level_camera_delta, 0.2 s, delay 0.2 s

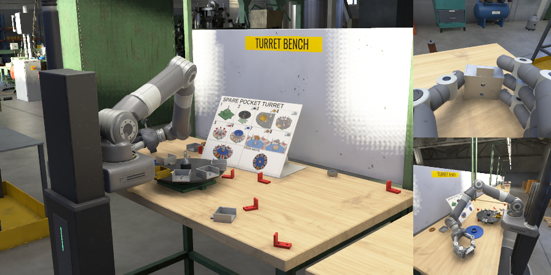R -398 540 2112, -95 24 -20, -22 -4 98, 55, tips 0 -37 176, 30 30 177, 0 40 178, -30 39 178. Base. Camera 1450, -1 23 97, 100 3 0

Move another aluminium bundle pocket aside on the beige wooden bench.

R500502500500500500485t500511498i500500500m500490498r500492498 B500500500
